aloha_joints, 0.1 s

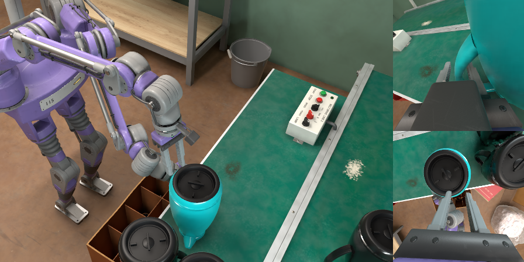R joints 2 52 78 0 77 -166, 714 -205 337, 16 0 -99, -28 -96 -4, 32. L joints -29 76 127 -60 59 61, 758 -58 83, 78 40 -49, 33 -92 -22, 35. Torso joints 330. Camera 1052 -738 1175, -31 59 -74, 86 52 5
[-0.501, 1.322, 2.208, -1.048, 1.027, 1.058, 0.43, 0.041, 0.903, 1.368, 0.008, 1.341, -2.900, 0.40, 0.330]

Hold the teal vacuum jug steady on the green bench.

[-0.501, 1.321, 2.209, -1.048, 1.027, 1.059, 0.00, 0.041, 0.902, 1.368, 0.008, 1.341, -2.900, 0.40, 0.330]
